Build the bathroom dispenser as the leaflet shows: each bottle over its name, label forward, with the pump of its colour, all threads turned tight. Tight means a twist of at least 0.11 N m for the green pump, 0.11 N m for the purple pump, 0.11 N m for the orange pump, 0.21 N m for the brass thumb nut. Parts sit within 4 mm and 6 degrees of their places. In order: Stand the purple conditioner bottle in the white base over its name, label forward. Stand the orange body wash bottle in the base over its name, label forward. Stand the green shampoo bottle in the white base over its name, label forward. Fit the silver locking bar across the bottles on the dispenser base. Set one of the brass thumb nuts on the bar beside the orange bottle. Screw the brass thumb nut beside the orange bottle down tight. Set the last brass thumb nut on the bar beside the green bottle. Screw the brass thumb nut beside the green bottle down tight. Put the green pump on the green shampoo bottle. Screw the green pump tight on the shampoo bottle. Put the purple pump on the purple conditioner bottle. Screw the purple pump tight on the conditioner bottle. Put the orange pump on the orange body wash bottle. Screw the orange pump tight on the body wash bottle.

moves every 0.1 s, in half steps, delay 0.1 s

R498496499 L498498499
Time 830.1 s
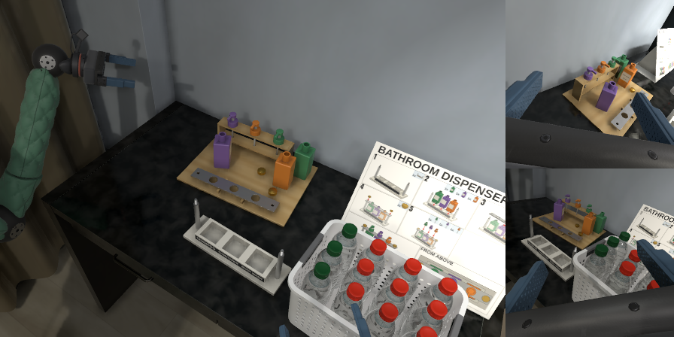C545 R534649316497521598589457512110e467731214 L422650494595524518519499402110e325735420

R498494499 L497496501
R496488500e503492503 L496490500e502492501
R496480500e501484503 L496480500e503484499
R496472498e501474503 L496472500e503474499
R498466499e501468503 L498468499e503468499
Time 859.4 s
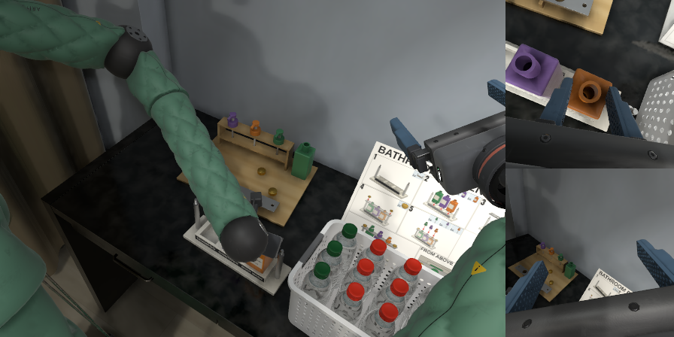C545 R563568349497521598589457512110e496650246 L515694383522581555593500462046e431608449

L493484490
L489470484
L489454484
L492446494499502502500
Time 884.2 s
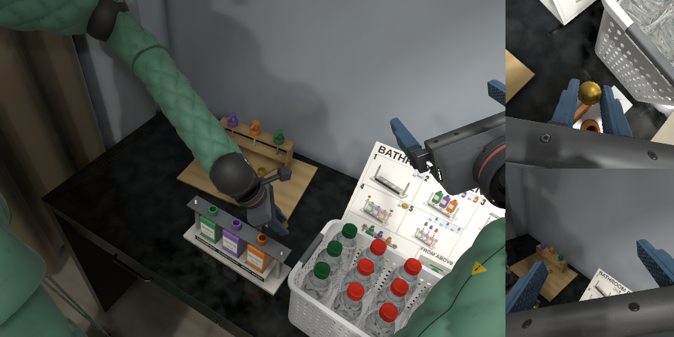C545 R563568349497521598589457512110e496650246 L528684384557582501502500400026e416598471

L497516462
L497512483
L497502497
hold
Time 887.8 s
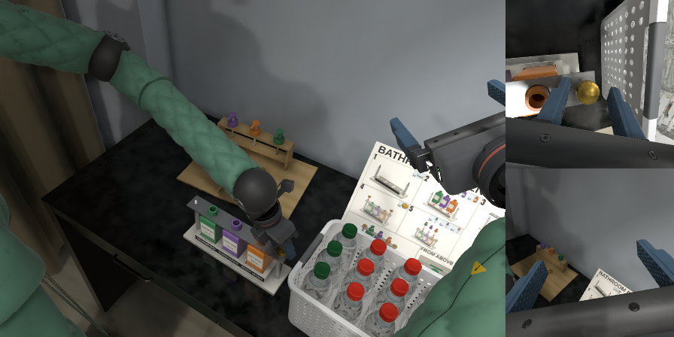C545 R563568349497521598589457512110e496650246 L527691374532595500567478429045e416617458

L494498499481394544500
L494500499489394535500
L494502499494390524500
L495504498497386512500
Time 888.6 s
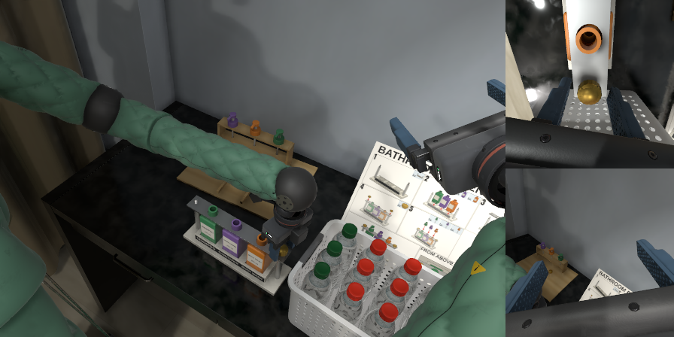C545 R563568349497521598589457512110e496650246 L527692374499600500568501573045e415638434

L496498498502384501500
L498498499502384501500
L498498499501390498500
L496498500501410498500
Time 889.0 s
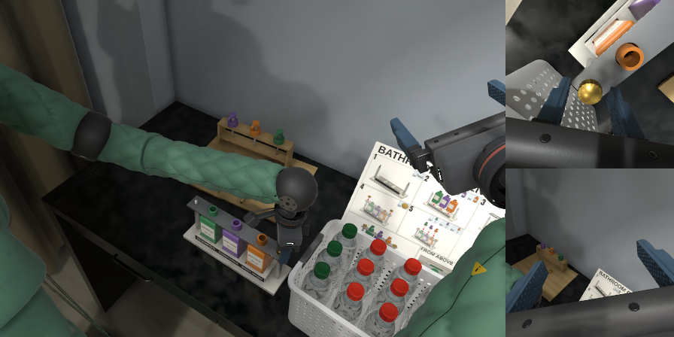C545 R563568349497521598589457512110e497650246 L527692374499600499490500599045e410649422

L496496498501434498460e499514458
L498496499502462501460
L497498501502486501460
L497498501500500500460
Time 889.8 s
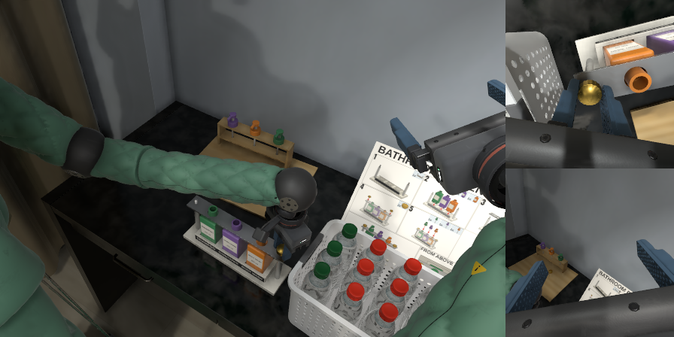C545 R563568349497521598589457512110e496650246 L526692374499600500451500587026e407654413

L498496499500560500500
L498498499500588500500
L498498499500602500500
L498498499500610500500
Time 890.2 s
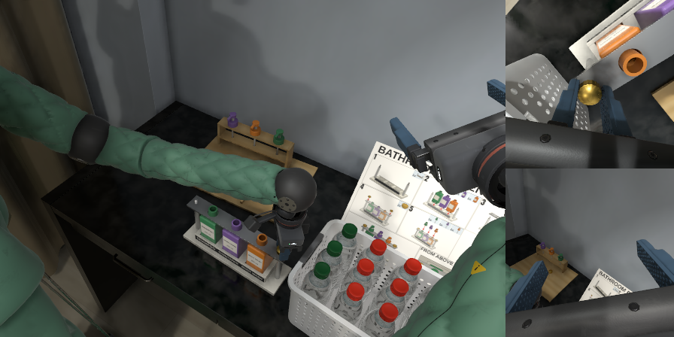C545 R563568349497521598589457512110e496650246 L526693374499600500497500600026e409650420

L498498499500614500500
L498498499500612500500
L498498499500612500500e535444549
L498498499500610500500
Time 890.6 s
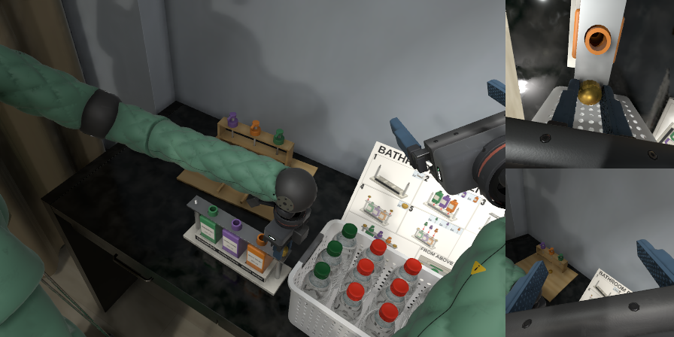C545 R563568349497521598589457512110e496650246 L527693374499600500571500570026e414640432

L498498499498612499500
L498496499499612497500
L498496499501612498500
L498496499501612498500
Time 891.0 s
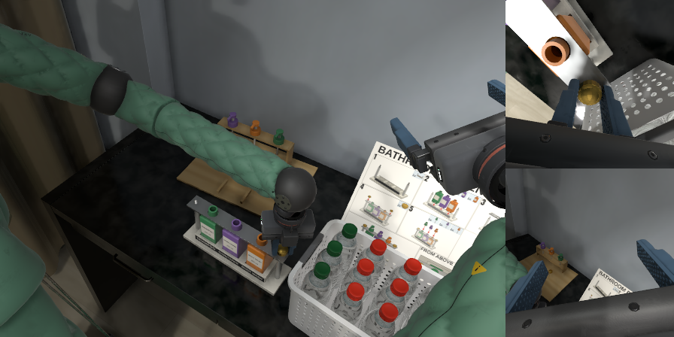C545 R563568349497521598589457512110e496650246 L527693374500600500600500497026e419629441

L498496499501614498500
L498496499501612498500
L498496499501610498500
L498496499500612500500
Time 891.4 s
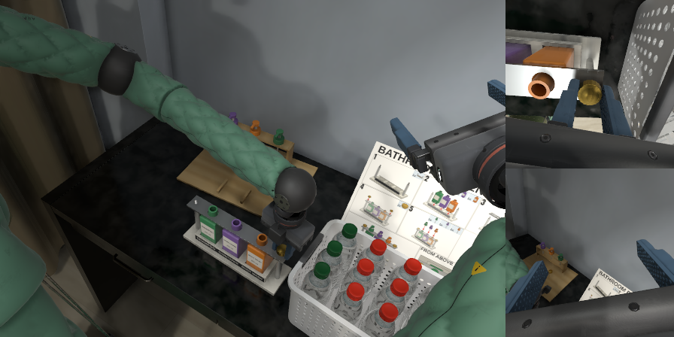C545 R563568349497521598589457512110e496650246 L527693374500600500567500426026e425619447

L498496499500614500500
L498496499501614498500e531450505
L498496499501610498500
L498496499500596500500
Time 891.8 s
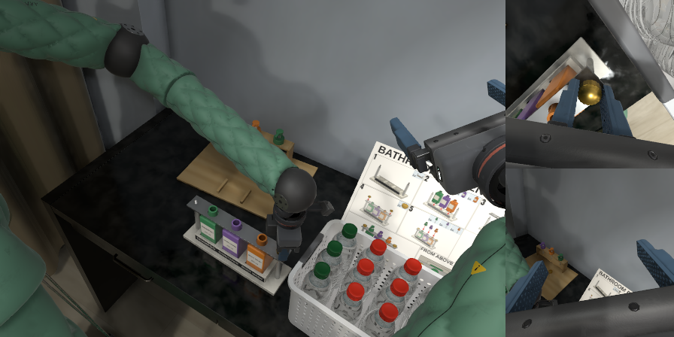C545 R563568349497521598589457512110e496650246 L527693374500600500492500400026e430608450

L498496499500580500500
L498496499500548500500
hold
hold
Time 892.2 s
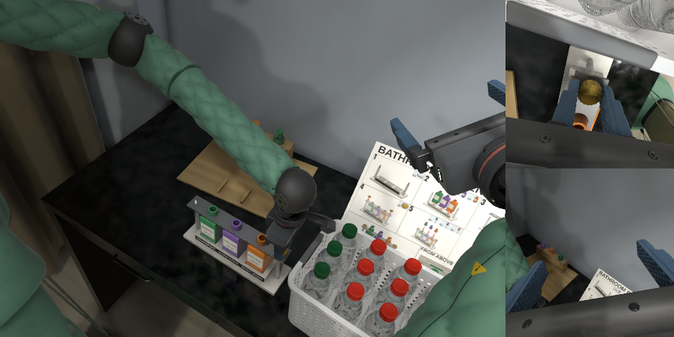C545 R563568349497521598589457512110e496650246 L527693374500600500447500415026e433602452

hold
L498496499498496499511
L498496499498486499500
L498496499501458498500
L497498501501426498500
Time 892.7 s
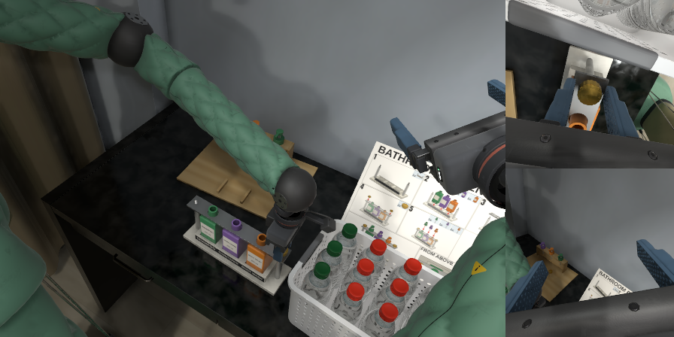C545 R563568349497521598589457512110e496650246 L527693374500600500450500413037e432603452

L496498500500402500500
L496498500500390500500
L497498501500388500500e490540478
L497498501500388500500
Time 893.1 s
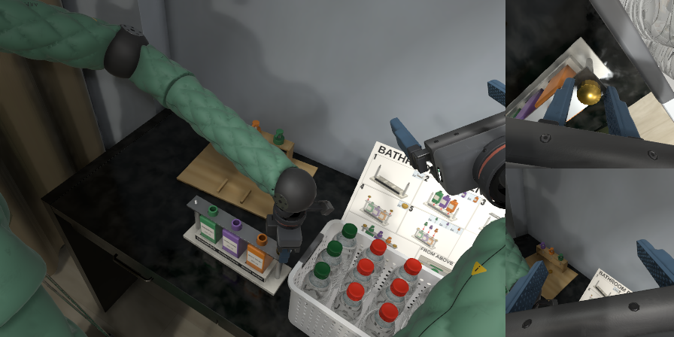C545 R563568349497521598589457512110e496650246 L527693374500600500513500401037e429610450

L497496501502386501500
L496498498502386501500
L496498498501388498500
L496498498501388498500
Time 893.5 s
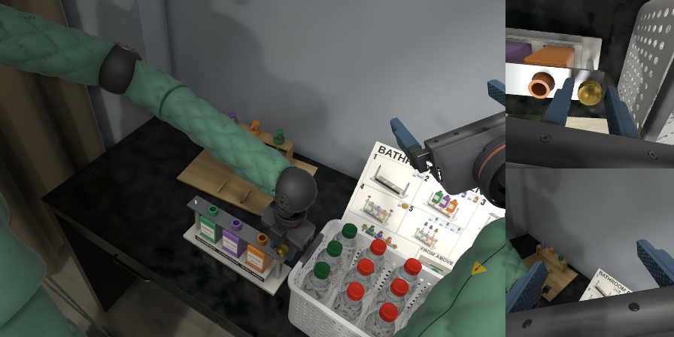C545 R563568349497521598589457512110e496650246 L527693374499600500581501442037e424619447

L498496499500386500500
L498496499500386500500
L498498499502388501500
L496498498502388501500
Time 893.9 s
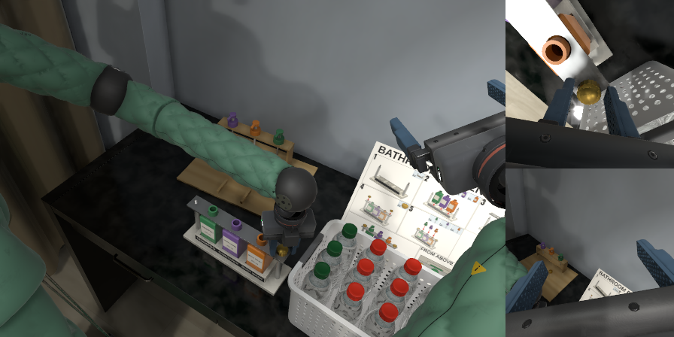C545 R563568349497521598589457512110e496650246 L527693374500600500598501521037e419631440

L496498498501386498500
L496498500501386498500
L497498501502386501500e488542444
L497498501502386501500
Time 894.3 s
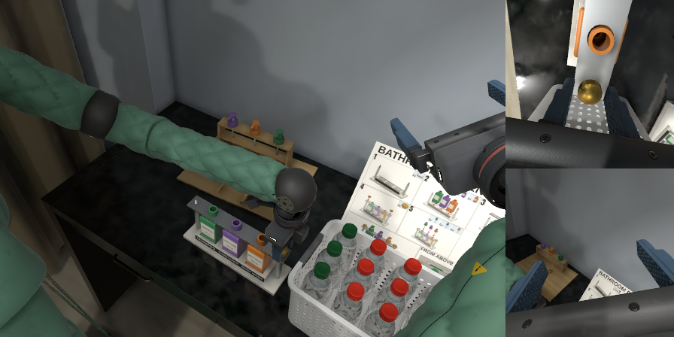C545 R563568349497521598589457512110e496650246 L527693374500600500551500586037e413642430

L498496499501388498500
L496496498501388498500
L498498499500386500500
L498498499500386500500
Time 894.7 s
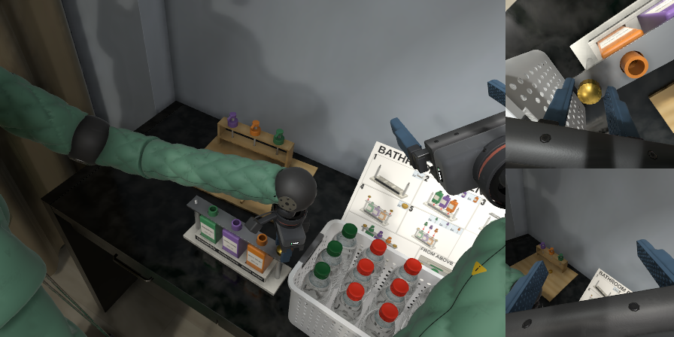C545 R563568349497521598589457512110e497650246 L527693374500600499472500596037e408651418

L496498498502394501500e498518440
L496498498503398499500e504506467
L499496502503402499500e508498488
L497498501500410500462e510494502
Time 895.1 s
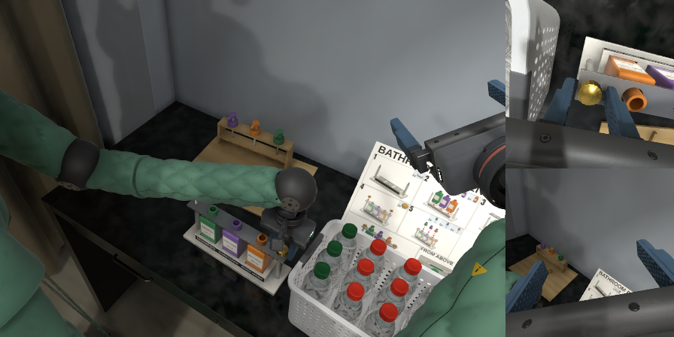C545 R563568349497521598589457512110e496650246 L527693374499600499412500547037e405657405

L497496501500434500500e514490508
L498496499500466500500
L498496499501514498500
L498496499501558498500
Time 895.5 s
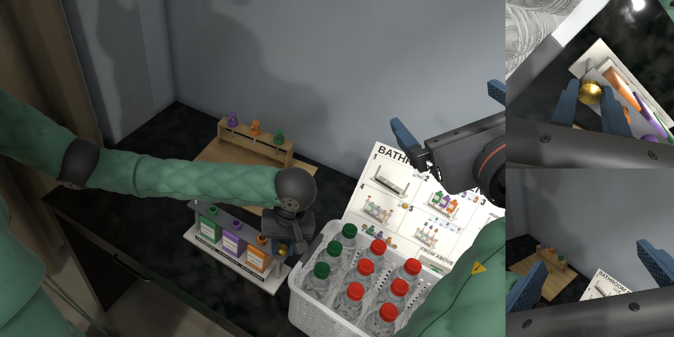C545 R563568349497521598589457512110e497650246 L527693374499600499400499501027e405657406

L498496499500590500500e528464560
L498496499500608500500
L496496498500614500500
L496496498500616500500e535446564
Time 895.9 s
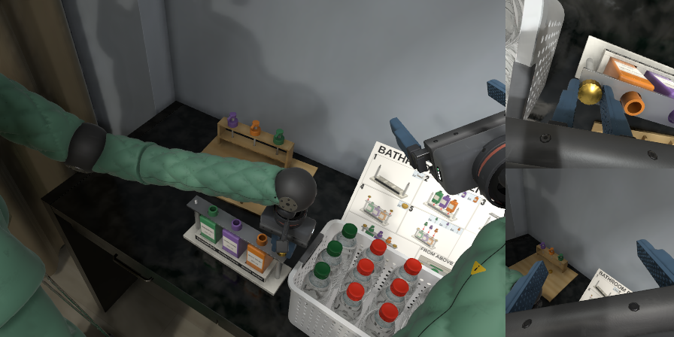C545 R563568349497521598589457512110e497650246 L527693374500600500416500554026e408651417

L496496498500616500500
L496496498500616500500
L496496498500616500500
L496496498500618500500e536440547
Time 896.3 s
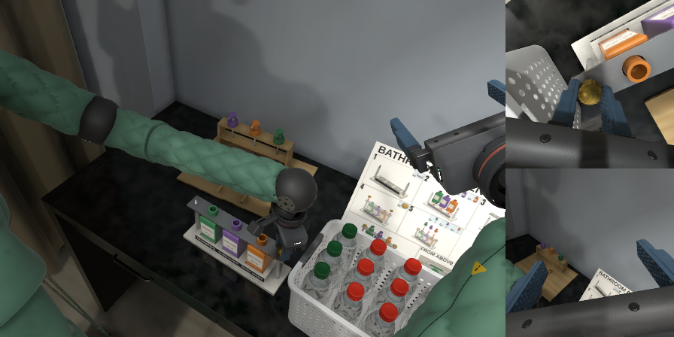C545 R563568349497521598589457512110e496650246 L527693374499600500483500599026e414641431

L496496500500616500500
L496496500500612500500
L497496501500614500500
L497496501500618500500
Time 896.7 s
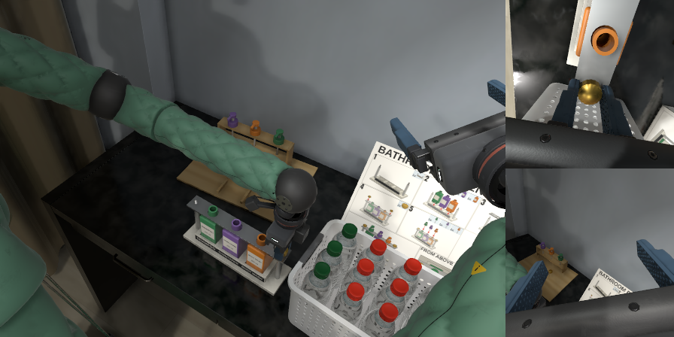C545 R563568349497521598589457512110e496650246 L527693374499600500562500578026e419630440

L497496501500614500500
L497496501500614500500e535444520
L497496501501616498500
L497496501501616498500
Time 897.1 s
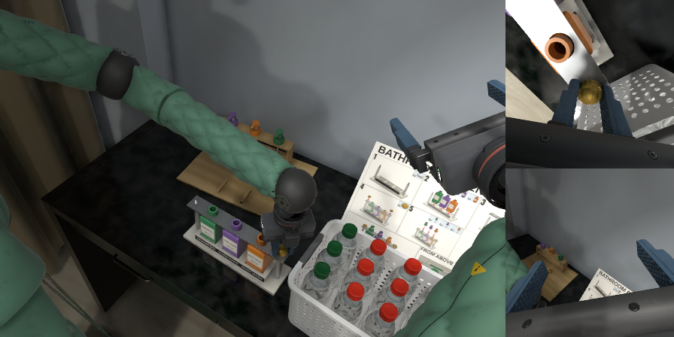C545 R563568349497521598589457512110e496650246 L527693374500600500600500506026e425619447

L497496501501614498500
L499496502501614498500
L499496502501614498500
L499496502501616498500
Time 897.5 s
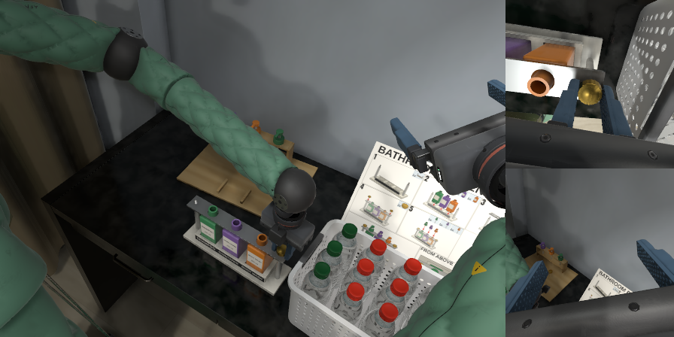C545 R563568349497521598589457512110e497650246 L526693374500600500571500429026e429609450

L500496500501616498500e529454498
L500496500501616498500
L500496500501602498500
L500496500501588498500
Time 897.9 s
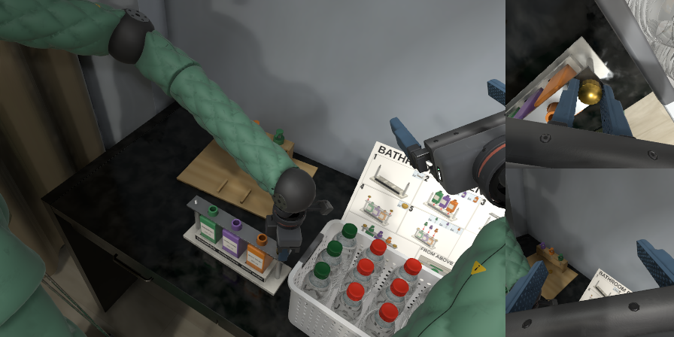C545 R563568349497521598589457512110e496650246 L526693374500600500494500400026e434599452

L500496500501560498500
L500496500501526498500
hold
hold
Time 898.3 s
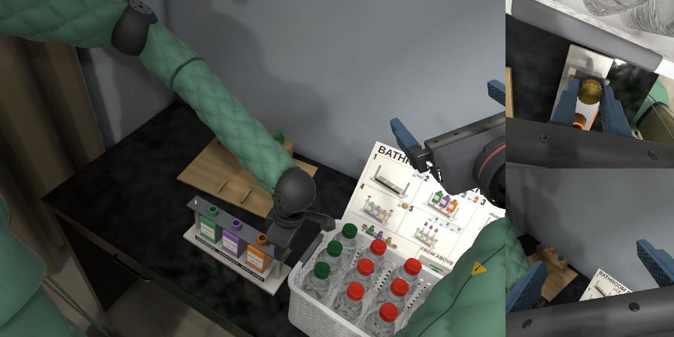C545 R563568349497521598589457512110e496650246 L526693374500600500452500412026e436596452

L498496499501496498511
L500496500501486498500
L500496500500456500500
L498496499500426500500e494526489
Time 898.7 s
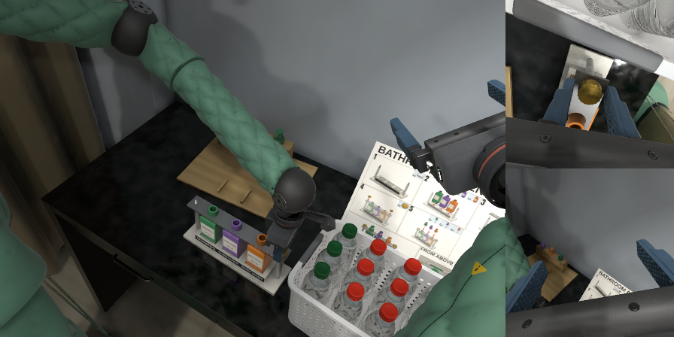C545 R563568349497521598589457512110e496650246 L527693374500600500455500411037e436596452

L496496498501404498500
L496496498501392498500
L496498498500388500500
L498498499500388500500e488542482
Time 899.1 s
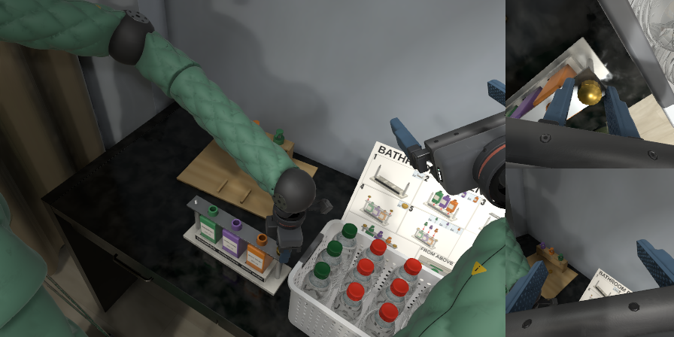C545 R563568349497521598589457512110e496650246 L527693374500600500518500402037e433602452

L497498501500386500500
L497498501500388500500
L496498500500386500500
L496498498502386501500
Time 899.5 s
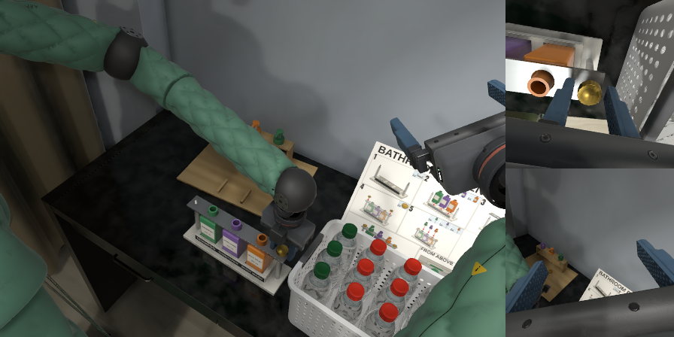C545 R563568349497521598589457512110e497650246 L527693374500600500585500447037e428611450

L496496498502388501500e487542470
L498496499500386500500
L498496499501386498500
L496500498502388501500
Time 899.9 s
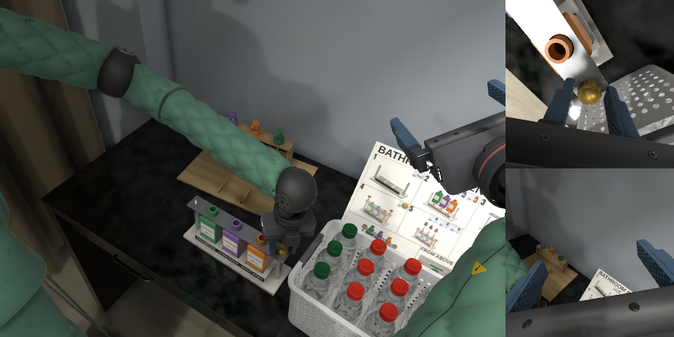C545 R563568349497521598589457512110e496650246 L527693374499600500596501526037e423621446

L498498499502386501500
L498498499500384500500e484548458
L496498498501386498500
L496498500501386498500
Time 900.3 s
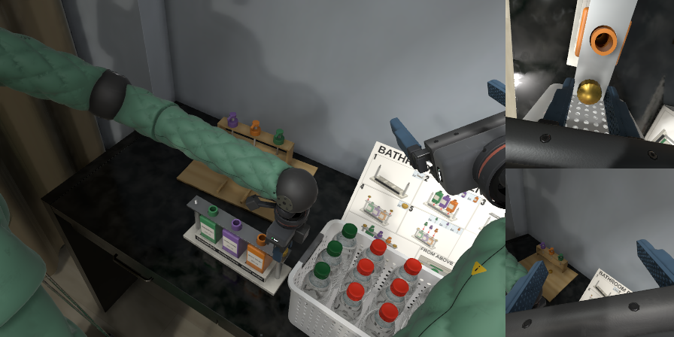C545 R563568349497521598589457512110e496650246 L527693374499600500546501589037e418632439

L498496499500386500500
L498498499500386500500e487544442
L498498499502388501500
L498498499502388501500
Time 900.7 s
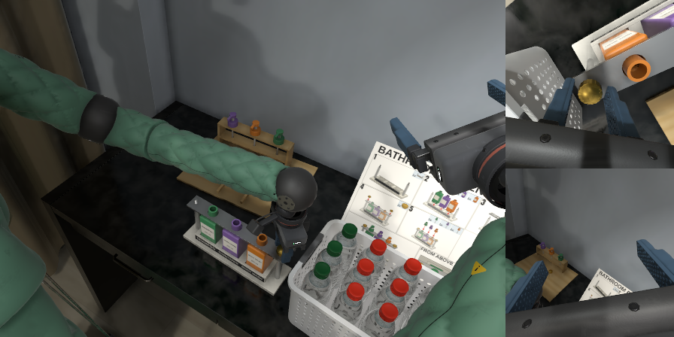C545 R563568349497521598589457512110e496650246 L527693374499600499465501594037e412643429

L496496498501388498500
L496498500501390498500e487536431
L498496499502398501500
L498496499502410501462
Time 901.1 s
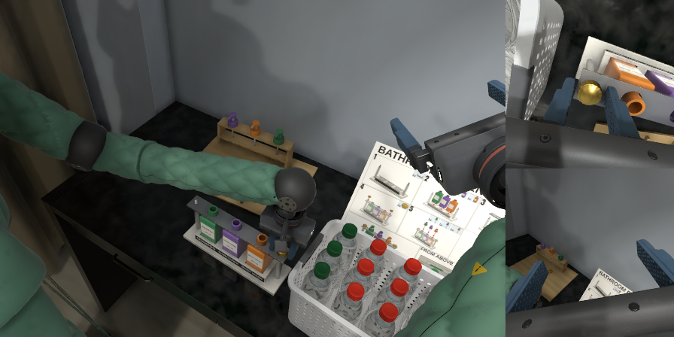C545 R563568349497521598589457512110e496650246 L527693374500600499408500539037e407653415

L496498498501440498500
L498498499501480498500
L497496501501528498500e518484523
L497496501500570500500
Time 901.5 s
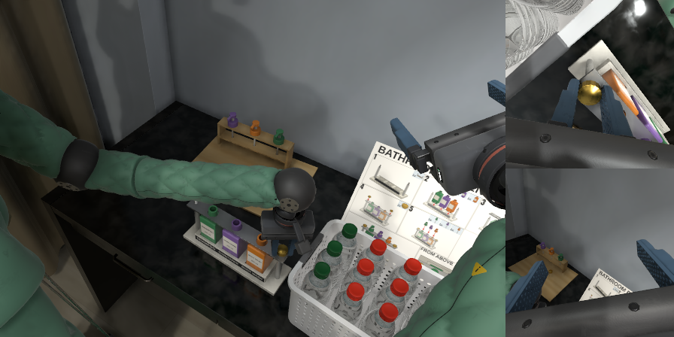C545 R563568349497521598589457512110e496650246 L527693374500600499400500496027e405657406

L497496501500598500500
L498496499501614498500e534452572
L498496499501618498500
L500496500501618498500
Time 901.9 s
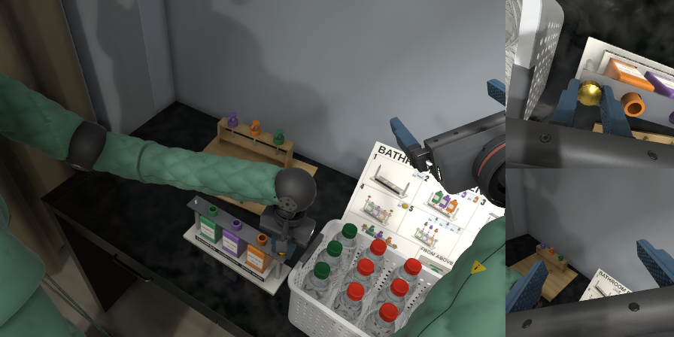C545 R563568349497521598589457512110e497650246 L526693374500600499417500556026e409651419

L500496500501620498500
L500496500501618498500e537442554
L500496500501620498500
L498496499501618498500
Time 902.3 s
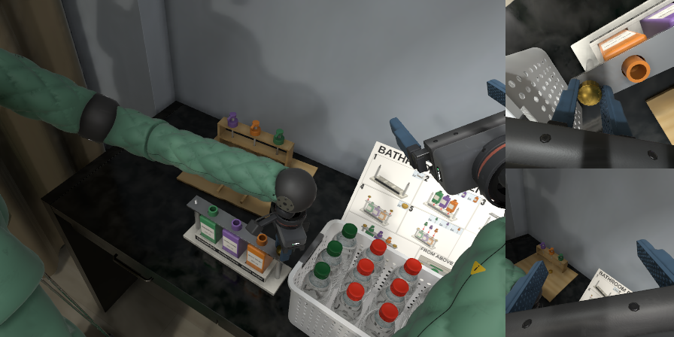C545 R563568349497521598589457512110e496650246 L526693374499600499487500599026e414640432

L498496499501620498500
L498496499501618498500
L498496499500618500500e537440530
L498496499500620500500
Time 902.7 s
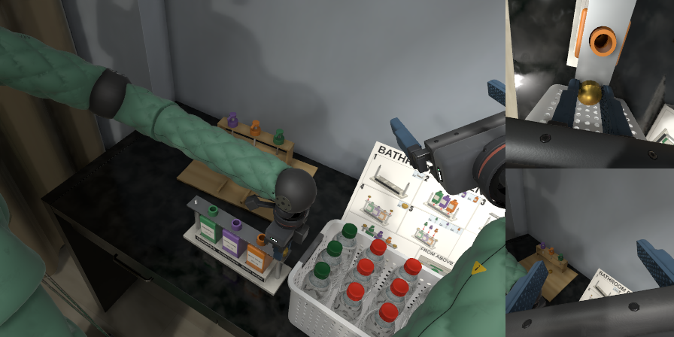C545 R563568349497521598589457512110e496650246 L526693374499600500565501576026e419629441

L498496499501618498500
L498496499501620498500
L498496499501620498500
L498496499501620498500e535446511
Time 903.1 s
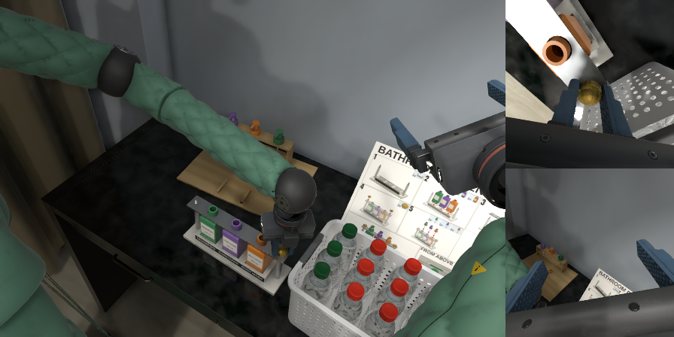C545 R563568349497521598589457512110e496650246 L527693374499600500600501501026e425618447

L498496499500616500500
L498496499500616500500
L498496499501618498500
L498496499501616498500
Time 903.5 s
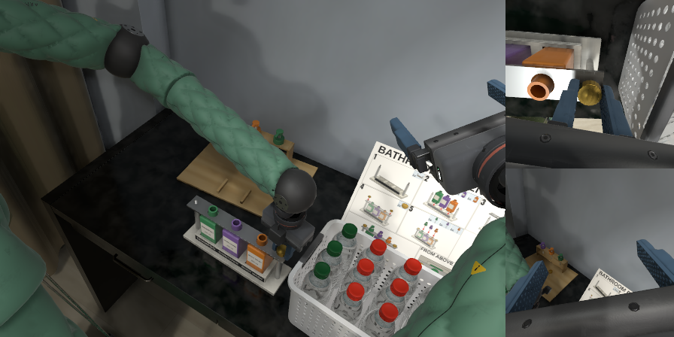C545 R563568349497521598589457512110e496650246 L527693374500600500566500425026e430607450

L498496499500618500500e527456499
L498496499500614500500
L498496499500602500500
L498496499500582500500
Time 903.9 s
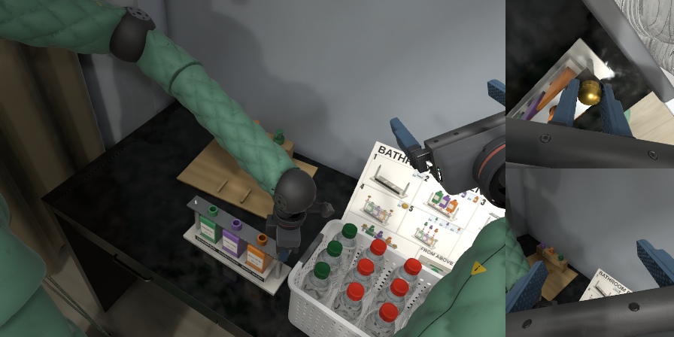C545 R563568349497521598589457512110e496650246 L527693374500600500487500401026e435598452

L498496499500550500500
L498496499500520500500
hold
hold
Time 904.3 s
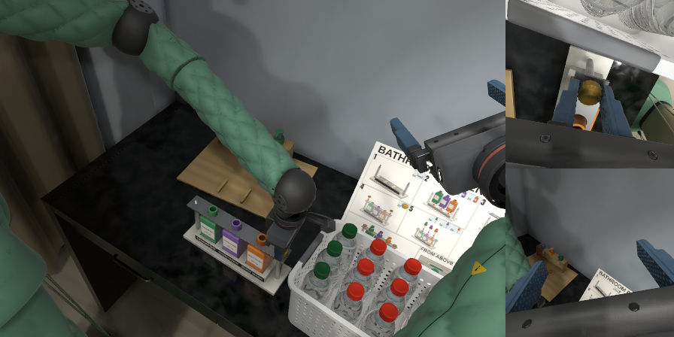C545 R563568349497521598589457512110e496650246 L527693374500600500450500414026e436595452

L498496499500494500511
L498496499500484500500
L498496499500456500500e500514489
L497498501500426500500
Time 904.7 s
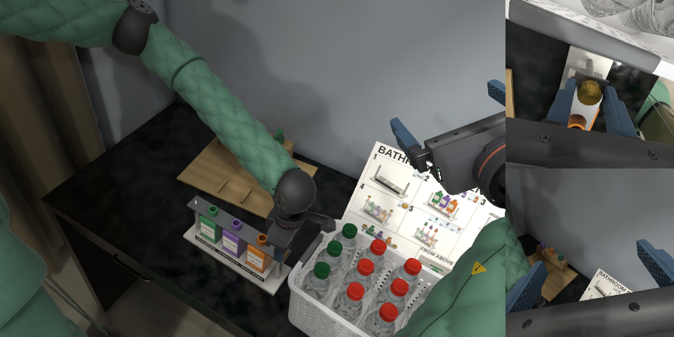C545 R563568349497521598589457512110e496650246 L527693374500600500453500412037e436595452

L497498503500402500500
L495496502500392500500
L496496500501386498500
L498496499501386498500e488540482
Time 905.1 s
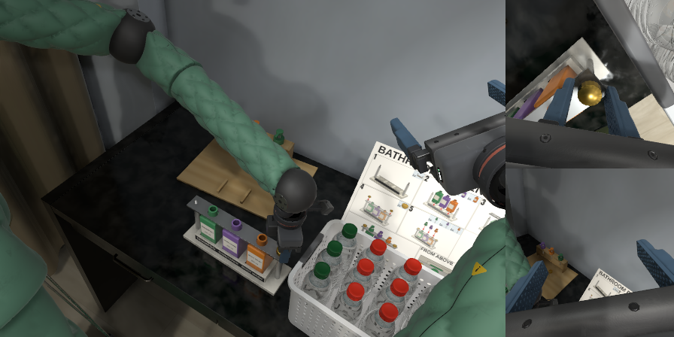C545 R563568349497521598589457512110e496650246 L527693374500600500516500401037e433601452

L498498499500386500500
L498498499500388500500
L496500500500388500500
L496498500500388500500
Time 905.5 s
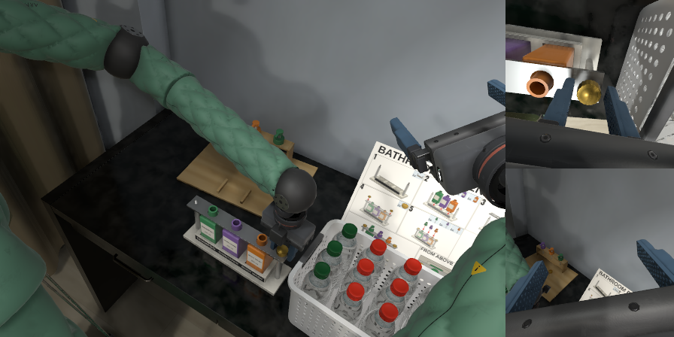C545 R563568349497521598589457512110e496650246 L527693374500600500584500445037e429610450

L496496500500388500500e485544474
L496496498501388498500
L498496499503386499500
L496500498500386500500
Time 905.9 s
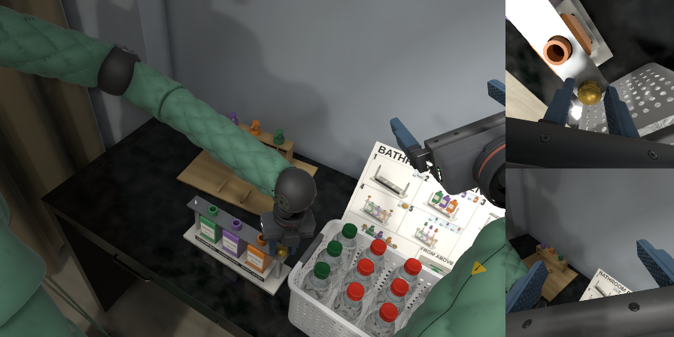C545 R563568349497521598589457512110e496650246 L527693374500600500597500523037e424620446

L498498499500384500500
L496498498500386500500e486548459
L496496498500386500500
L498496499500386500500
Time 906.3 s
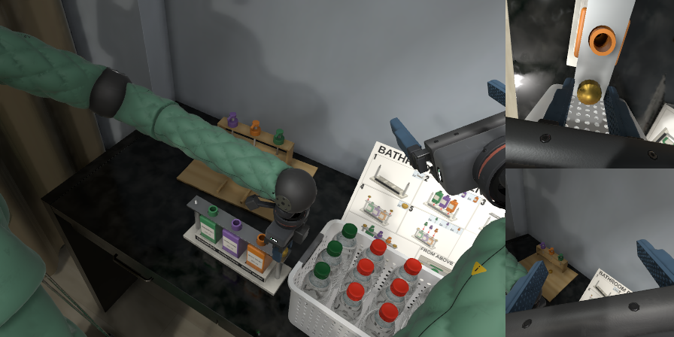C545 R563568349497521598589457512110e496650246 L527693374499600500549500587037e418631439

L498498499500386500500
L498498499502386501500e485544445
L496498500503386499500
L497496501501386498500
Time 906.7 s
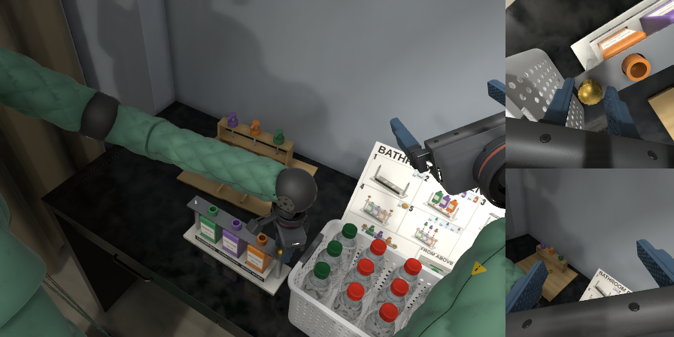C545 R563568349497521598589457512110e496650246 L527693374499600499468500595037e413642430

L496498498500386500500
L498498499500390500500e490536430
L498498499503396499500
L498496499503410499462
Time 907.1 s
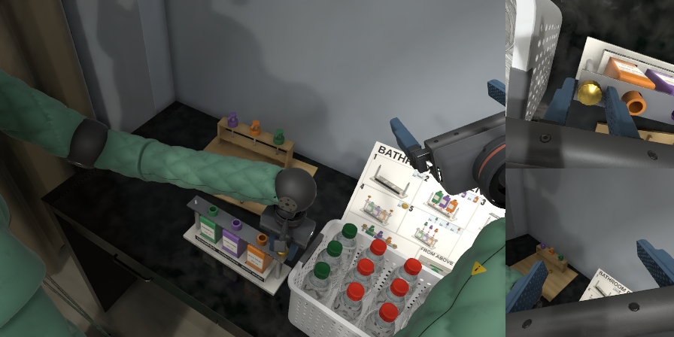C545 R563568349497521598589457512110e497650246 L526693374499600499409500541037e408652417

L496496498500442500500
hold
L497496501501530498500e516482523
L497496501501574498500
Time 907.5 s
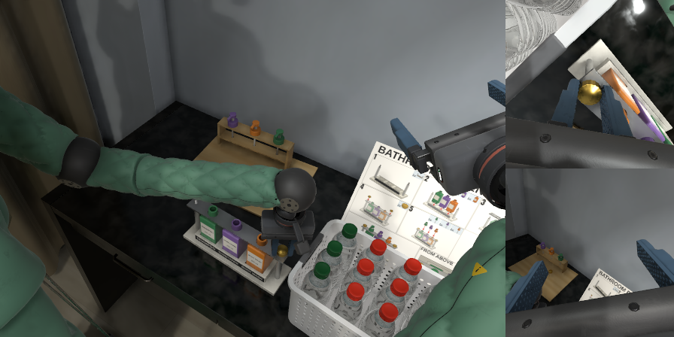C545 R563568349497521598589457512110e497650246 L527693374500600499400500498027e405656408

L497496501501604498500
L497496501500616500500e536450573
L497496501500620500500
L497496501501622498500
